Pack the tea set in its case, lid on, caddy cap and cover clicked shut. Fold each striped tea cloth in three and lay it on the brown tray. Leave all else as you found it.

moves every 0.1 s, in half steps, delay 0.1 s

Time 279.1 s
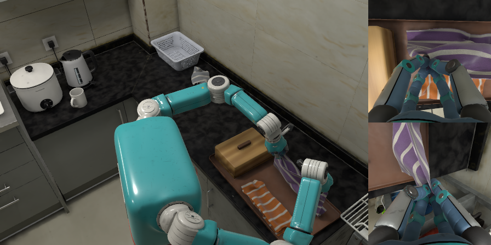C544 R610765431540587528590468469000t500498623i508500628m500506628r493500628e556755363 L581772479533594509591470473001t500507623i509500624m500492624r493500624e521723534

R533466519504500495500 L531466518501500494500
R532466521 L533464519501500494500
R531466520502500496500 L532466521502500495500
R530468517502500496500 L530468517
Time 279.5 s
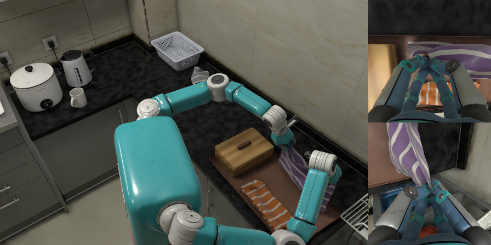C544 R618759435543585530589467468000t500498623i508500628m500506628r493500628e558750369 L589765484537592509590466473001t500507623i509500624m500492624r493500624e521720533

R528470517502500496500 L528470517502500496500
R524474515 L524474515
R520478513 L519478512
R516484509 L514482508
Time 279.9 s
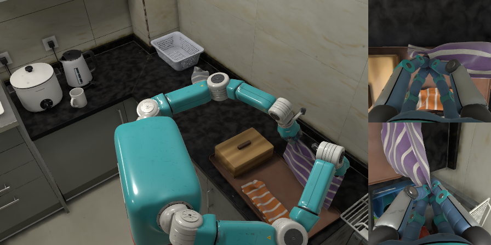C544 R624753439545584531588465468000t500498623i508500628m500506628r493500628e559744375 L595760488539591510589465473001t500507623i509500624m500492624r493500624e521718531

R508486506 L511486505
R504490502
hold
hold
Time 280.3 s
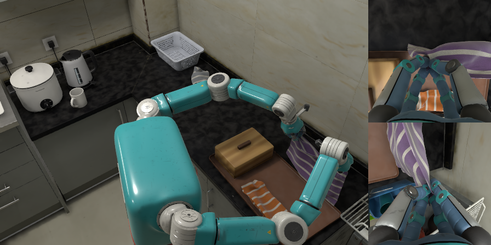C544 R627750440545584531588465468000t500498623i508500628m500506628r493500628e560741378 L598757489539591510589465473001t500507623i509500624m500492624r493500624e522717529

L497498501
hold
hold
hold
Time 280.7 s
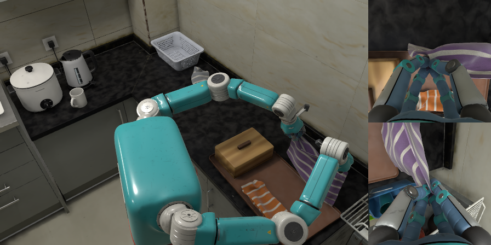C544 R627750440545584531588465468000t500498623i508500628m500506628r493500628e560741378 L598757489539591510589465473001t500507623i509500624m500492624r493500624e522717530

R496504498 L498502499
R496510498 L496508498
R493514497 L492516494
R487518494 L488520493
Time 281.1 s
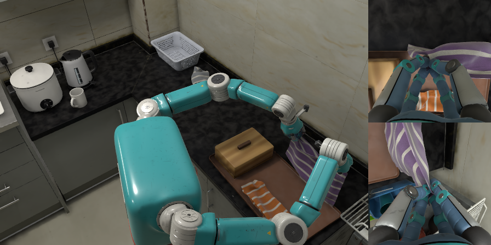C544 R627752440545584531588465468000t500498623i508500628m500506628r493500628e560742378 L598759489539591510589465473001t500507623i509500624m500492624r493500624e522717530

R481524489 L482522490
R478524486 L477524488
R473524486 L473524486
R470522485 L471522485
